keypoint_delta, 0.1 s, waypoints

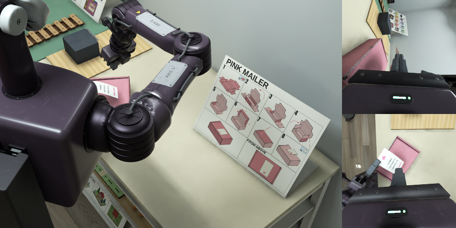R -200 1042 1219, -26 93 27, 73 0 68, 0. L -294 1132 1186, 2 2 100, 17 -99 2, 0. Base. Camera 2090, 0 73 69, 100 0 0

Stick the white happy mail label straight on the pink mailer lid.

R500520500500500500500500500 L510515500500500500500500500 B500499500
